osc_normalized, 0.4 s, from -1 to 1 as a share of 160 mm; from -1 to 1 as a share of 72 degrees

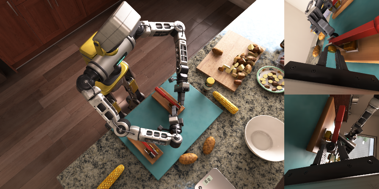R 484 -2 75, -48 82 -31, -42 9 90, 33. L 492 58 71, 47 -82 -33, -46 9 -88, 23. Base. Camera 615 -450 1191, -28 34 -90, 82 57 -4

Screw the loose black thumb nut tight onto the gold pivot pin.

[-0.003, -0.002, 0.002, -0.058, -0.285, 0.001, 0.40, 0.012, 0.000, -0.005, 0.053, 0.273, -0.001, 1.00, 0.000, 0.000, 0.000]
